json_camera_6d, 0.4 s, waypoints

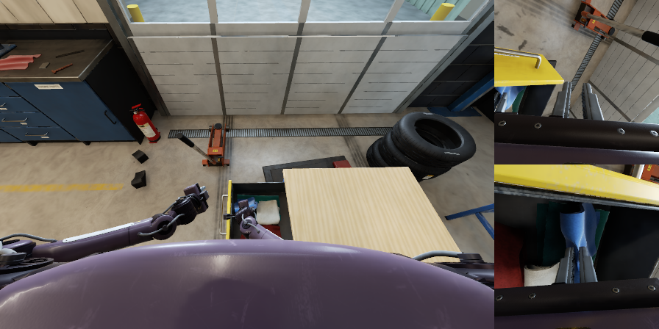R -9 241 904, 0 11 99, -23 -97 11, 7. L -195 119 756, 6 -17 98, -37 -92 -14, 15. Base. Head 0 58. Camera 1618, 0 -53 -85
{"right": {"position": [-0.009, 0.241, 0.904], "rotation": [-0.973, 0.231, -0.030, -0.233, -0.966, 0.109], "gripper": 0.007}, "left": {"position": [-0.195, 0.119, 0.756], "rotation": [-0.928, 0.354, 0.116, -0.368, -0.919, -0.141], "gripper": 0.015}, "base": [0.000, 0.000, 0.000], "head": [0.001, 1.011]}

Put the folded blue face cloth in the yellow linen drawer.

{"right": {"position": [-0.008, 0.266, 0.899], "rotation": [-0.993, 0.118, -0.021, -0.120, -0.981, 0.153], "gripper": 0.005}, "left": {"position": [-0.195, 0.119, 0.756], "rotation": [-0.928, 0.354, 0.115, -0.368, -0.919, -0.141], "gripper": 0.015}, "base": [0.000, 0.000, 0.000], "head": [0.001, 1.011]}
